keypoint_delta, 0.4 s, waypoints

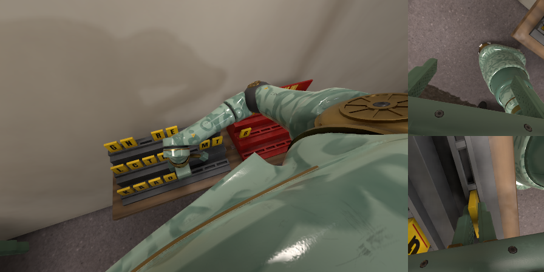R -82 597 221, 0 100 0, 31 0 -95, 8. L -427 385 -57, 0 100 0, 79 0 62, 110. Base. Head -38 56. Camera 1455, 0 83 56, 100 0 0

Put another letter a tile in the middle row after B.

R500489500503501491498501507 L500500500 B500500500
